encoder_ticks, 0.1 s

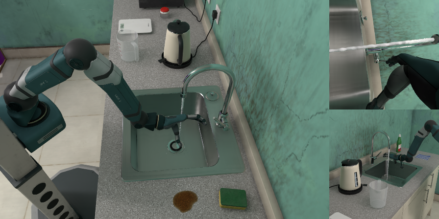R joints 52 47 112 -59 -40, 454 -529 971, 12 -80 -59, 83 -24 50, 96, tips 15 -22 118, 21 115 118, 4 116 120. Torso joints 679. Camera -100 -832 1861, 50 41 -76, 64 -77 1
2645,2584,3321,1378,1591,96,15,-22,118,21,115,118,4,116,120,679

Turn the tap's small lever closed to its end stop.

2643,2593,3272,1419,1591,96,14,-22,118,21,116,118,4,115,120,679
